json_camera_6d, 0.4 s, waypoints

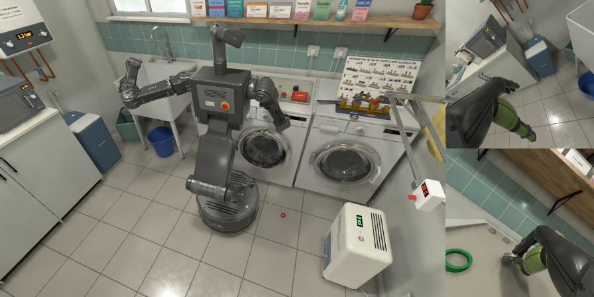R 323 -492 1664, 21 3 98, 16 -99 -1, 3, tips 14 32 124, 23 49 125, 6 50 126, -10 42 56, -22 41 51. L -630 -394 1466, 6 73 68, 99 3 -12, 96, tips 15 12 123, 21 -106 124, 4 -106 125, -13 -107 122, -28 -104 102. Base. Camera 1700, -5 -73 -68
{"right": {"position": [0.323, -0.492, 1.664], "rotation": [-0.965, -0.153, 0.214, 0.155, -0.988, -0.008], "gripper": 0.003, "thumb": [0.014, 0.032, 0.124], "index": [0.023, 0.049, 0.125], "middle": [0.006, 0.050, 0.126], "ring": [-0.010, 0.042, 0.056], "little": [-0.022, 0.041, 0.051]}, "left": {"position": [-0.630, -0.394, 1.466], "rotation": [0.113, -0.686, 0.719, 0.992, 0.032, -0.125], "gripper": 0.096, "thumb": [0.015, 0.012, 0.123], "index": [0.021, -0.106, 0.124], "middle": [0.004, -0.106, 0.125], "ring": [-0.013, -0.107, 0.122], "little": [-0.028, -0.104, 0.102]}, "base": [0.000, 0.000, 0.000]}

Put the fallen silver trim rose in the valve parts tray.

{"right": {"position": [0.323, -0.488, 1.667], "rotation": [-0.965, -0.154, 0.214, 0.156, -0.988, -0.008], "gripper": 0.000, "thumb": [0.016, 0.050, 0.118], "index": [0.021, 0.039, 0.121], "middle": [0.006, 0.042, 0.121], "ring": [-0.010, 0.042, 0.056], "little": [-0.021, 0.041, 0.052]}, "left": {"position": [-0.630, -0.394, 1.465], "rotation": [0.113, -0.686, 0.719, 0.992, 0.032, -0.125], "gripper": 0.096, "thumb": [0.015, 0.012, 0.123], "index": [0.021, -0.106, 0.124], "middle": [0.004, -0.106, 0.125], "ring": [-0.013, -0.107, 0.122], "little": [-0.028, -0.104, 0.102]}, "base": [0.000, 0.000, 0.000]}
